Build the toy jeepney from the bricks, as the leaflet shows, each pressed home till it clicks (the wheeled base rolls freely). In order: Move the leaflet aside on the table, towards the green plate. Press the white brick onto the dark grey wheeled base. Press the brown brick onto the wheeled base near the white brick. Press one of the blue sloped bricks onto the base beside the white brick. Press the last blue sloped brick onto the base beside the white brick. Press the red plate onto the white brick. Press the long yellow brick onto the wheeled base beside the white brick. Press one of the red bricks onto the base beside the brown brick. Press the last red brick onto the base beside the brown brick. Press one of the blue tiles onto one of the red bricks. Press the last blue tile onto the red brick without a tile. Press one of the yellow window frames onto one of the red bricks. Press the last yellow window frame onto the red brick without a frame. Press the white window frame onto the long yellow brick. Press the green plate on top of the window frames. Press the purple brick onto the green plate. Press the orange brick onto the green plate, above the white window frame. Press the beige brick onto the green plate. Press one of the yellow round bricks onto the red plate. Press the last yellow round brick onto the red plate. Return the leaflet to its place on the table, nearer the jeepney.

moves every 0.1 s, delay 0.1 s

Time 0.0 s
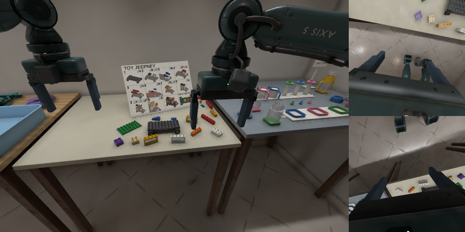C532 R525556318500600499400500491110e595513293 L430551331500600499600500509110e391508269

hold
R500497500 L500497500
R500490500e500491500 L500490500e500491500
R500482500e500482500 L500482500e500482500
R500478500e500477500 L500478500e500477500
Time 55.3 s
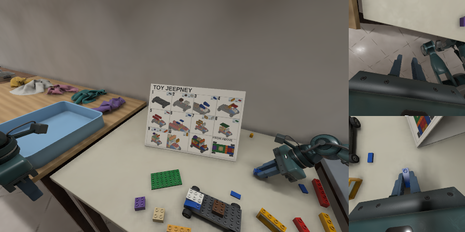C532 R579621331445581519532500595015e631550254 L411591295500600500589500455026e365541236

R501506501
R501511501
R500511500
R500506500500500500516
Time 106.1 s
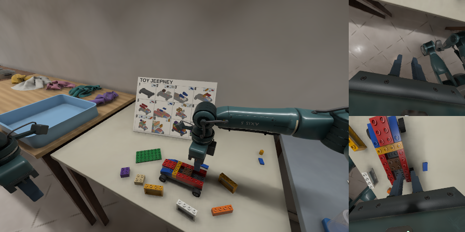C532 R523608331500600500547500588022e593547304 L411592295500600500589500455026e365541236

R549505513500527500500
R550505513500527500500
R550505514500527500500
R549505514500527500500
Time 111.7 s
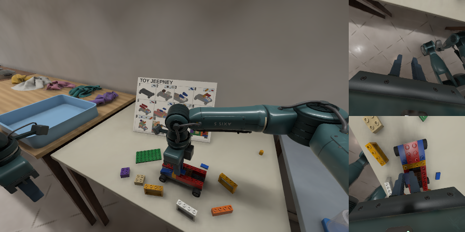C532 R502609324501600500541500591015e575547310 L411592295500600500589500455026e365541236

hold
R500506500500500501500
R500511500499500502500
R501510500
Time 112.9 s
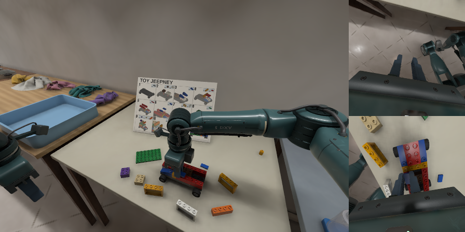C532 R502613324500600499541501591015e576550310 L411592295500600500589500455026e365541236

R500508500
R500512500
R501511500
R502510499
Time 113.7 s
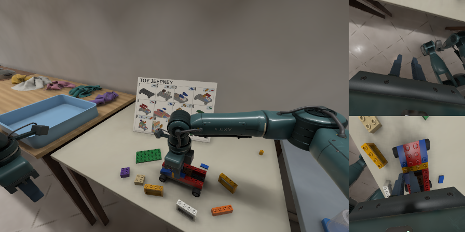C532 R502614324499600499541501591015e576550310 L411592295500600500589500455026e365541236

hold
hold
hold
R500501500500500500510
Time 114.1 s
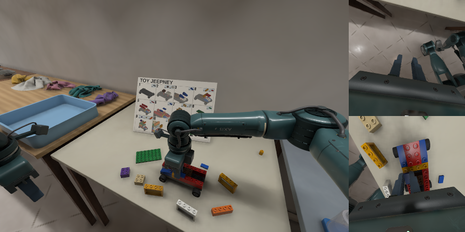C532 R502614324499600499541501591015e576550310 L411592295500600500589500455026e365541236

R500501500500500500506
hold
hold
hold
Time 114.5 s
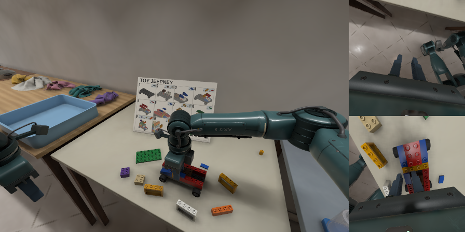C532 R502614324499600499541501591025e576550310 L411592295500600500589500455026e365541236

hold
hold
hold
hold
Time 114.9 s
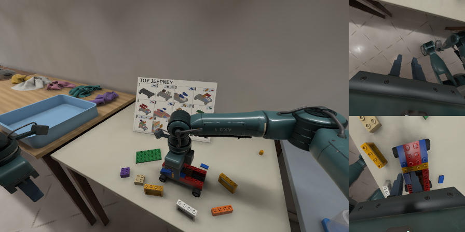C532 R502614324499600499541501591021e576550310 L411592295500600500589500455026e365541236

R500487500
R503476502
R518481514500502500500
R536495526500504499513
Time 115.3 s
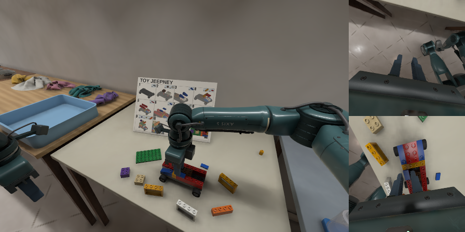C532 R505607326499600499542501591021e579547310 L411592295500600500589500455026e365541236

R545502534500505500500
R544505534501505500500
R538514529501504500500
R531522524501503499500
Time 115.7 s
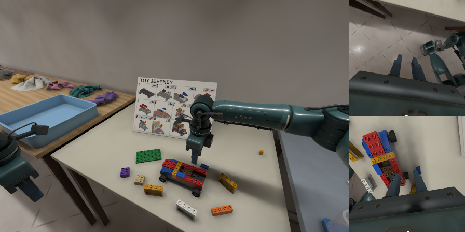C532 R523610340500600500548500588034e589549305 L411592295500600500589500455026e365541236

R518518514500502499500
R507507505500501500500
hold
hold
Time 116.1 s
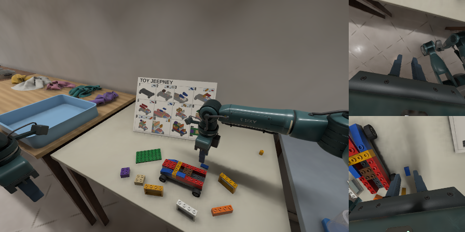C532 R528615344500600500550500587034e591551304 L411592295500600500589500455026e365541236

hold
hold
R500516499
R500531499
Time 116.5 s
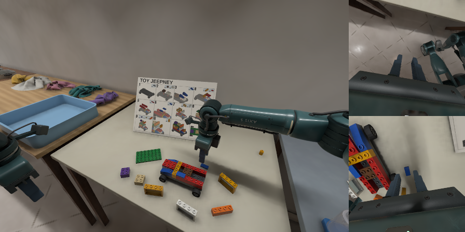C532 R528617344500600500550500587034e591552304 L411592295500600500589500455026e365541236

R501531499
R501518500
R500509500
R499505501
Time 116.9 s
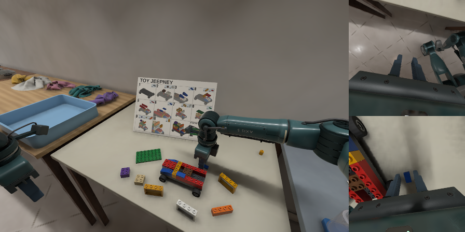C532 R528626343500600500550500587034e590556304 L411592295500600500589500455026e365541236

hold
R500501500
R500500500500499500466
hold
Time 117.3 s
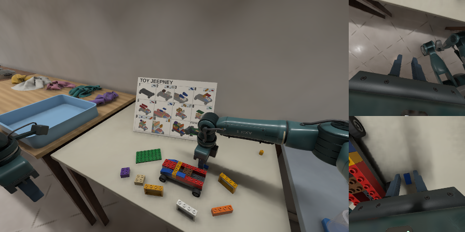C532 R528627343500600500549500587033e590556304 L411592295500600500589500455026e365541236

hold
hold
hold
hold
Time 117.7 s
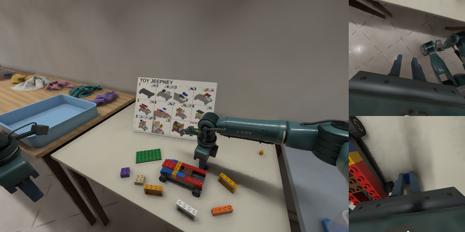C532 R528627343500600500549500587015e590556304 L411592295500600500589500455026e365541236

hold
hold
R500500500500500500519
hold
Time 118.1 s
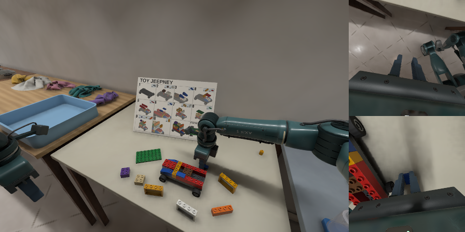C532 R528627343500600500549500587015e590556304 L411592295500600500589500455026e365541236

hold
hold
hold
hold
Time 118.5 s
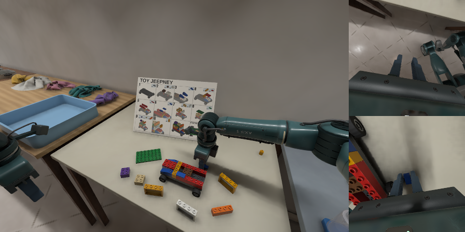C532 R528627343500600500549500587030e590556304 L411592295500600500589500455026e365541236

hold
hold
hold
hold
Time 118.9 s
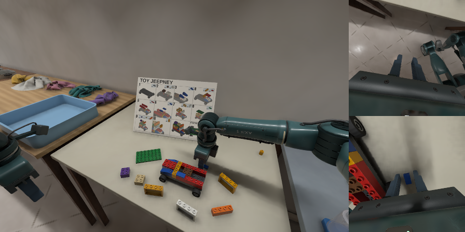C532 R528627343500600500549500587034e590556304 L411592295500600500589500455026e365541236

R500481499e503487500
R500464499
R500467500
R500483500
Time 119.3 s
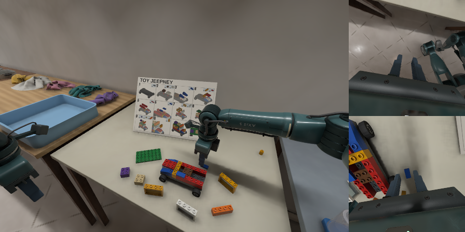C532 R528616343500600500549500587034e591550304 L411592295500600500589500455026e365541236

R500494500
hold
hold
hold
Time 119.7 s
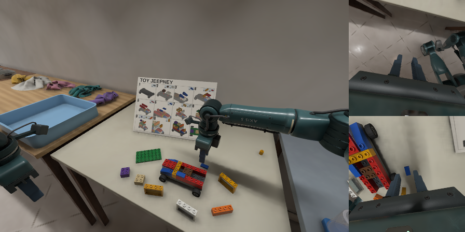C532 R528614343500600500549500587034e591550304 L411592295500600500589500455026e365541236

R500517500
R501532500
R501531499
R500518500
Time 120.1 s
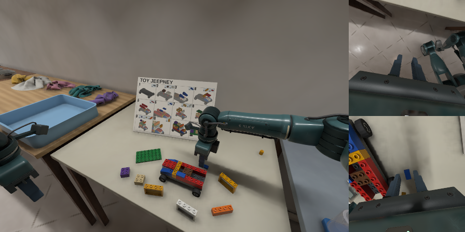C532 R528624343500600500549500587034e590554304 L411592295500600500589500455026e365541236

R500509500
R500505500
R500503500
R500501500
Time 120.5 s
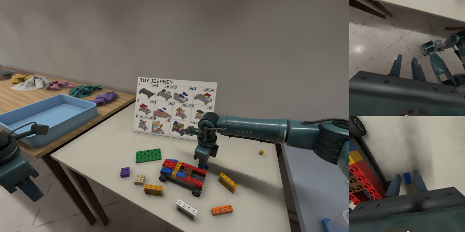C532 R528627343500600500549500587034e590555304 L411592295500600500589500455026e365541236

hold
R500500500500500500466
hold
hold
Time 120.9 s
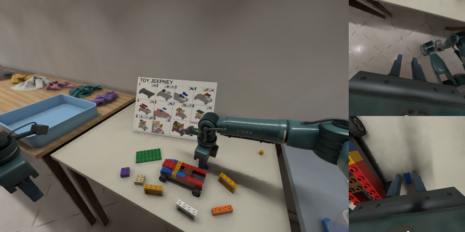C532 R528627343500600500549500587021e590555304 L411592295500600500589500455026e365541236

hold
hold
hold
hold
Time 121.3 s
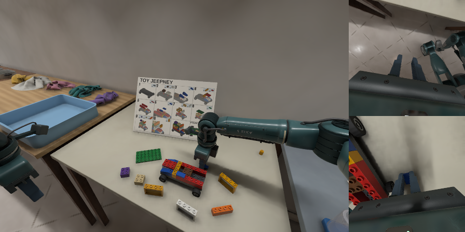C532 R528627343500600500549500587015e590555304 L411592295500600500589500455026e365541236

hold
R498479499500499500500
R492459497500497500500
R478458492500496500500
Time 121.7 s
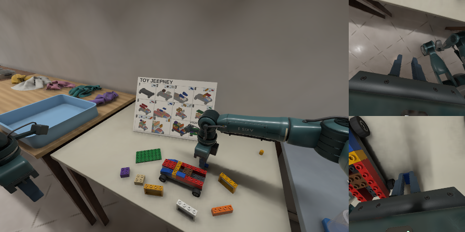C532 R526618343500600500547500588015e590552304 L411592295500600500589500455026e365541236

R464472486500496499500
R455483482500496499500
R455488482500496500500
R471494488
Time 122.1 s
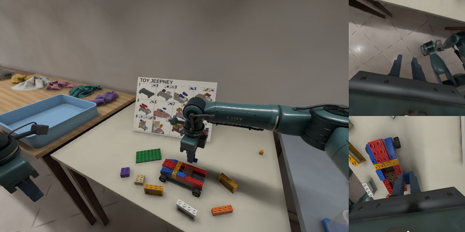C532 R510609336501600500542499591015e579548309 L411592295500600500589500455026e365541236

hold
R499500500
hold
R500501501
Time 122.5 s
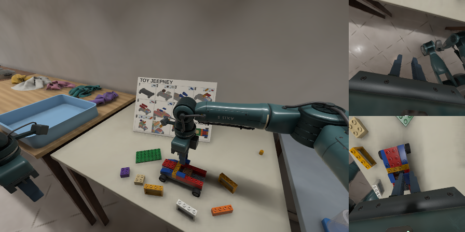C532 R507608335500600500541500591015e577548310 L411592295500600500589500455026e365541236

R500507501
R501512501
R501510501499500500500
R501505501
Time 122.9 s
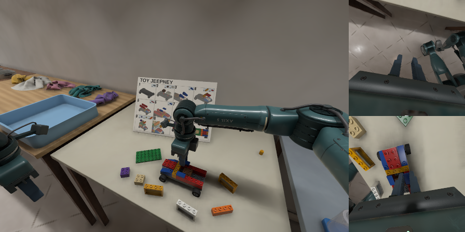C532 R507612335500600499541500591015e577550310 L411592295500600500589500455026e365541236

hold
hold
hold
hold
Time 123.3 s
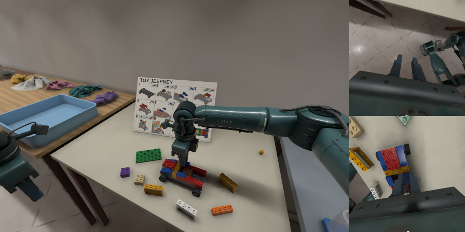C532 R507612335500600499541501591015e577550310 L411592295500600500589500455026e365541236

R499499499
R499501499
R500504500
R501509500
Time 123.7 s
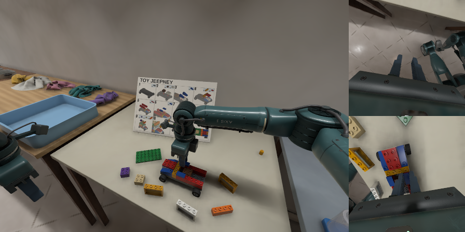C532 R507613335500600499541501591015e577550310 L411592295500600500589500455026e365541236

R500511500
R500510500
hold
R502504500
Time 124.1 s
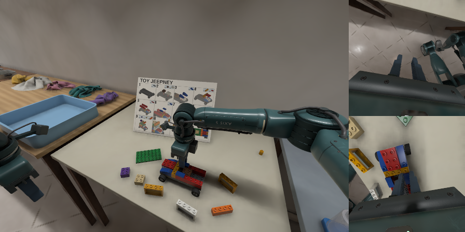C532 R507614336500600500541500591015e577551310 L411592296500600500589500455026e365541237

R502500499
hold
R500499500
hold
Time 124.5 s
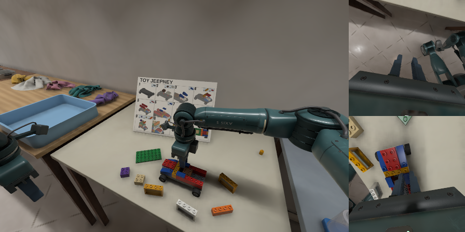C532 R507614335500600499541501591015e577551310 L411592295500600500589500455026e365541236

hold
hold
hold
R500499500
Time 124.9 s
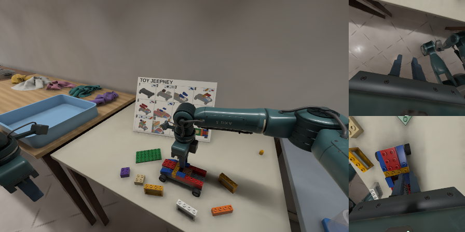C532 R507614335500600499541501591015e577551310 L411592295500600500589500455026e365541236

hold
R500499500
hold
hold
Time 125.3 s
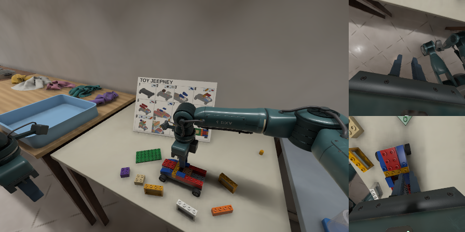C532 R507613335500600499541501591015e577551310 L411592295500600500589500455026e365541236

R500500500500500500510
R500500500500500500506
hold
hold
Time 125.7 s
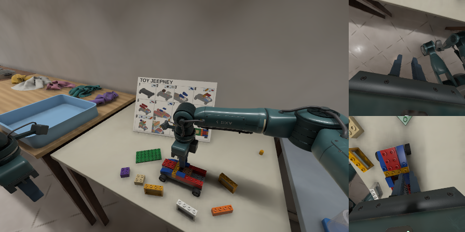C532 R507613335500600499541501591015e577551310 L411592295500600500589500455026e365541236

hold
hold
hold
hold
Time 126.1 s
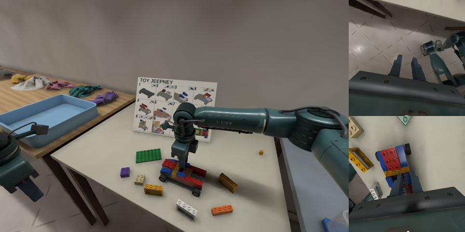C532 R507613335500600499541501591021e577551310 L411592295500600500589500455026e365541236

hold
hold
hold
hold
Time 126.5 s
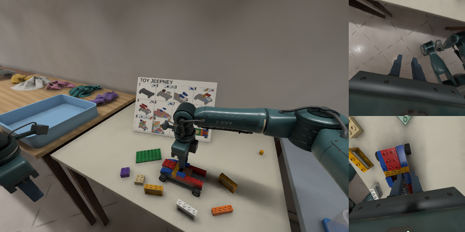C532 R507613335500600499541501591021e577551310 L411592295500600500589500455026e365541236

R500487500e501491500
R497477497500499500500e500485501
R482482487501494500500
R466497475500489500513
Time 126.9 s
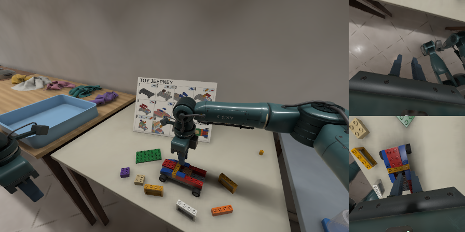C532 R504607333500600500538500592021e575546310 L411592295500600500589500455026e365541236

R458503469500487500500
R457504468500487500500
R457504469500487500500
R460504471500489500500
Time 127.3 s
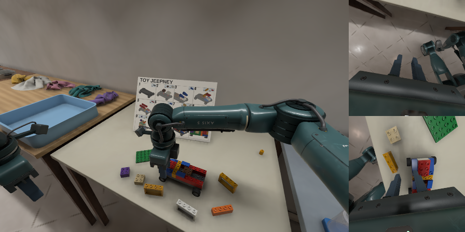C532 R486608320500600500520500598034e561547313 L411592295500600500589500455026e365540236

R475503481500493500500
R491501493
hold
hold
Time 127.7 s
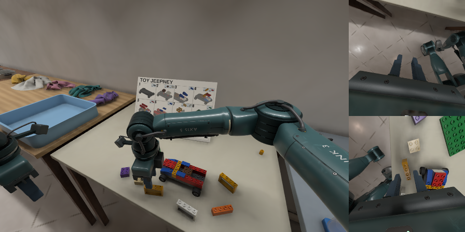C532 R480609315500600500514500599034e554548313 L411592295500600500589500455026e365540236

R502509499
R504519498
R504526499
R501526500
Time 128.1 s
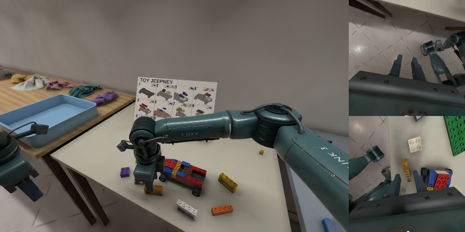C532 R481615314500600500514500599034e555551313 L411592295500600500589500455026e365541236

R500519500
R500509500
hold
hold
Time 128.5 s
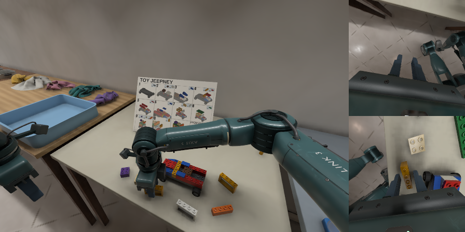C532 R481621314500600500514500599034e555554312 L411592295500600500589500455026e365541236

R500500500500500500466
hold
hold
hold
